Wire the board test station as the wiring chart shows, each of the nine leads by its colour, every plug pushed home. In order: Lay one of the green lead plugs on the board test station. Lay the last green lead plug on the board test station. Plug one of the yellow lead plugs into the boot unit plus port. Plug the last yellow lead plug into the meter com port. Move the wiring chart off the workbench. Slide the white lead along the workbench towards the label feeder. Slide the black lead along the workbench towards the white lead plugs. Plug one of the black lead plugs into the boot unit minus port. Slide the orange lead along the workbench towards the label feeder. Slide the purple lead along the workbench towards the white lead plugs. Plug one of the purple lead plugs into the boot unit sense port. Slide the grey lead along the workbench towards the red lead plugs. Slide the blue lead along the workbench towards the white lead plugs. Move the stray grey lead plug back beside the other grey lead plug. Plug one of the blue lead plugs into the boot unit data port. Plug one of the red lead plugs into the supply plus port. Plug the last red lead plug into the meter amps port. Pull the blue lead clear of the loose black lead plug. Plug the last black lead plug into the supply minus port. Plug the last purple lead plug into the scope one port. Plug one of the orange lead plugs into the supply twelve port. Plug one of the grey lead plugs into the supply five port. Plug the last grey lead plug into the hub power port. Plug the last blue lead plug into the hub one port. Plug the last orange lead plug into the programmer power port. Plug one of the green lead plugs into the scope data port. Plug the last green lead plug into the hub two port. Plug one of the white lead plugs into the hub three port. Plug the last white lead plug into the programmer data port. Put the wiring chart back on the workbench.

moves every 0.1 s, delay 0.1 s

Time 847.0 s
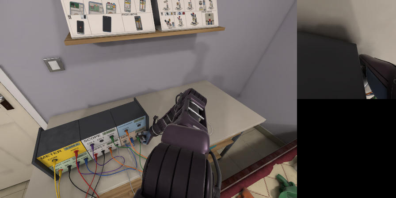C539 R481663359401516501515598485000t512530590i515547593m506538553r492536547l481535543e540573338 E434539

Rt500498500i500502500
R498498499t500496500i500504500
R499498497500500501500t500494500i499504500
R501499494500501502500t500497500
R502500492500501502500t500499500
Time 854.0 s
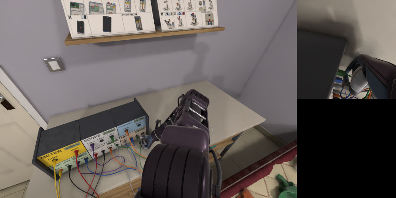C539 R483663353401510503509598484000t512531591i515546593m505537553r491535548l482534543e542573337 E434539

R495499507
hold
hold
R497499504
hold
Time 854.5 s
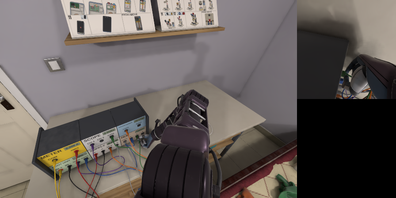C539 R482663354401510503509598483000t511531591i515546593m505537553r491535548l482534543e542574337 E434539

hold
R497499505
R497499506
hold
R496499507
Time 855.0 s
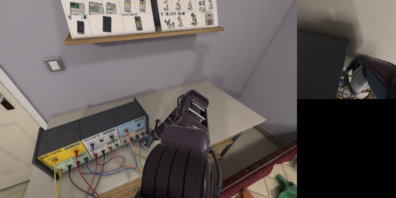C539 R483663354401510503509598483000t511531591i515546593m505537553r491535548l482534543e542574337 E434539

hold
hold
hold
R496497503t503511494i502489493
R498496501t501500500i500499500
Rt500498500i500502500
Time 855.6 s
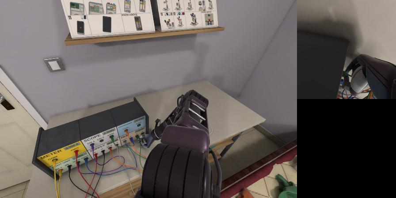C539 R483663354401510503509598483000t511531591i516547593m505537553r491535548l482534543e542573337 E434539

Rt499495500i499504500
Rt500490501i499509499m500499502r500500501l500500501
Rt502494500i499508498m500500505r500500503l500499503
Rt503497500i499505498m500500505r500499503
R500500498i500501499m500500505r500499505l500499505
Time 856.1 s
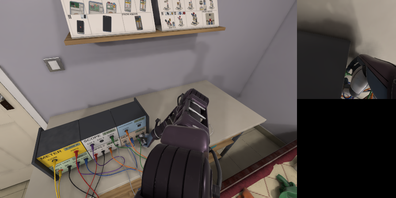C539 R483662354401509503509598484010t512524591i515556592m505537556r491535550l482533545e542573337 E434539

R502500498i500499500m500500505
R512497495t501500500i500498500r500500504
R524494492r500500502
R531489490m500500501l501500501
R533485490
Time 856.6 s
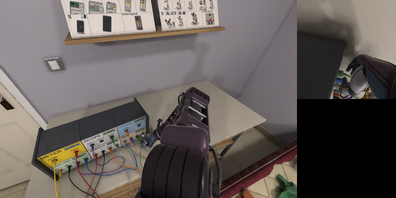C539 R489661352401510503509598483010t514524591i514555592m505537562r492534555l482533549e543568337 E434539

R535479491
R536476494
R537473496
R538471497
R538466499
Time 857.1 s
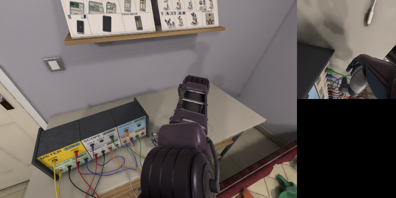C539 R507650350401510504509598484009t514524591i515555591m505537562r492534555l482533550e539556340 E434539

R539460502
R538456505
R536457505
R523471503
R510488501
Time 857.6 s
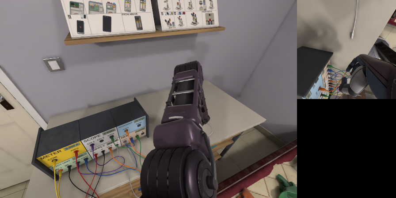C539 R524633351401510504510598484009t514524591i515555591m505537562r492534555l482533550e533547342 E434539

hold
hold
hold
B499499496
B497494486
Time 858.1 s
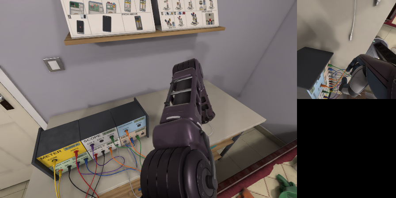C539 R527630352401510503509598484009t514524591i515555591m505537562r492534555l482533550e533546342 E434539

B494487472
B490481457
B487476445
B484472435
B483470429
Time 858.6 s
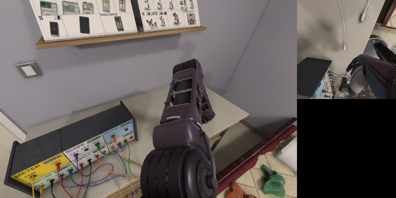C539 R527630352401510503509598483009t514524591i515555591m505537562r492534555l482533550e534546342 E434539

B482469426
B483469428
B484470431
B486474438
B488478449
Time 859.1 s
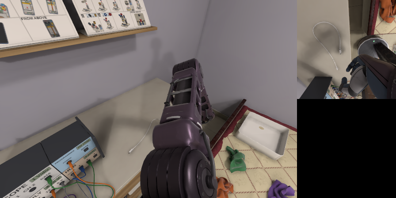C539 R527630352401509503509598483009t514524591i515555591m505537562r492534555l482533550e533546342 E434539

B491483462
B495490477
R497499499
hold
hold
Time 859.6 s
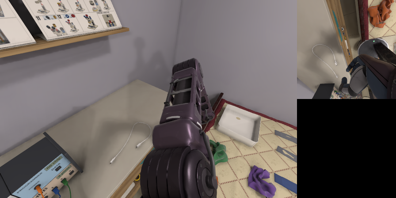C539 R526630351400509503509598484009t514524591i515555591m505537562r492534555l482533550e532546342 E434539

hold
hold
R500500500 E504501
E523509
E554522
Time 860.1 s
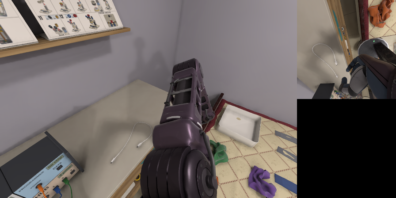C539 R527630351401509504509598483009t514524591i515555591m505537562r492534555l482533550e533546342 E434539

E589537
E615548
E627553
E620550
E596540
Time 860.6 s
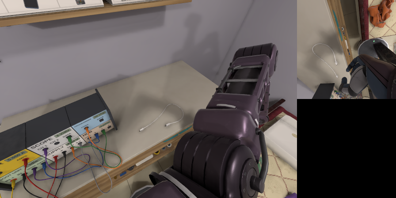C549 R576626331412510546501598481009t514524591i515555591m505537562r492534555l482533550e578543320 E459550

E560525
hold
hold
hold
hold
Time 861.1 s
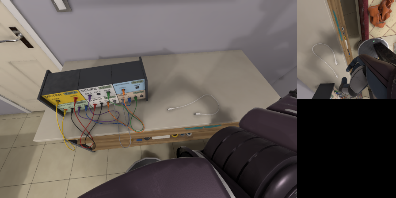C557 R605624302432510573495598482009t514524591i515555591m505537562r492534555l482533550e603540291 E478558

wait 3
R501499500500500499500
R507498498499501496500
R516497497498502491500
R526495495496503486500e495496508
R535492494495504481500e492497513
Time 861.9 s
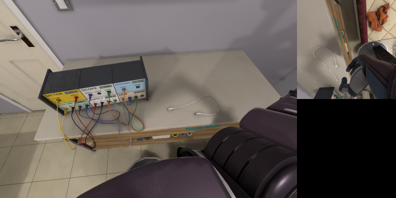C557 R610624301434516574502598481009t514524591i515555591m505537562r492534555l482533550e602539291 E479558

R543488494495504475500e489497517
R549483495494503471500e486497520
R555476497493501467500e482499524
R557469500493499463500e481506526
R558463505492496460500e478511528
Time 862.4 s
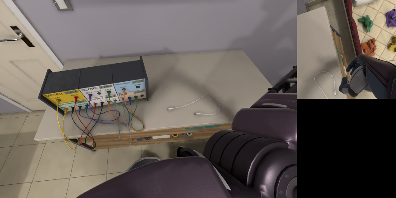C557 R637615299456554572550581470009t514524591i515555591m505537562r492534555l482533550e594538303 E479558

R555458513491493458500e475516529
R550454522491490457500e474522528
R541453531491487457500e472529527
R531456539491484459500
R521461546492482461500e472544518
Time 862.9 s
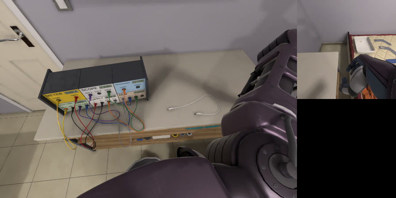C557 R662595309493583556594524476009t514524591i515555591m505537562r492534555l482533550e581548316 E479558

R511468550492480464500e475551512
R501479552492478467500e475555506
R492489551492478471500e478549501
R486496547493479475500e480548496
R483504542494480480500e484543492
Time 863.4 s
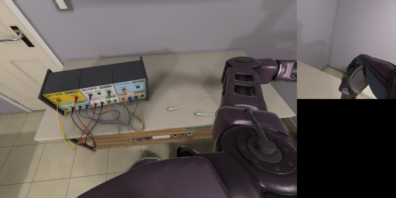C558 R663586333520587546595472512009t514524591i515555591m505537562r492534555l482533550e569572319 E479558

R481509535495482483500e487539489
R481512528496484487500e490534488
R484512521497487490500e492527488
R487510515498490493500e495520490
R491507509499494496500e497513493
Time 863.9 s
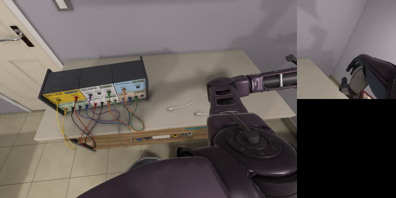C557 R656591347527585545581455537009t514524591i515555591m505537562r492534555l482533550e564588314 E479558

R495504504500497498500
hold
hold
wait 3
R499499498
hold
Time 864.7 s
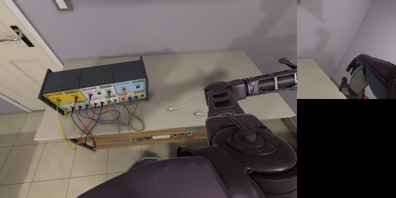C557 R655592348527585546579454539009t514524591i515555591m505537562r492534555l482533550e564590313 E479558

hold
hold
R498499500
R498498501500499499500
R497495505500496497500e503503496
R494493511500493494500e505509490
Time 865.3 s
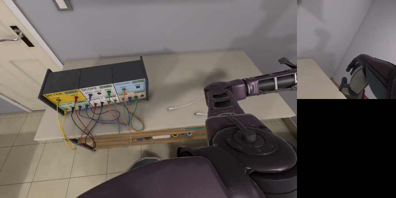C557 R655592348527584546579453540009t514524591i515555591m505537562r492534555l482533550e563590313 E479558

R490491518500489492500e507515485
R484493524500485490500e509519480
R476497529500481489500e511522475
R466504533499476490500e512524469
R455516534497472492500e515524463
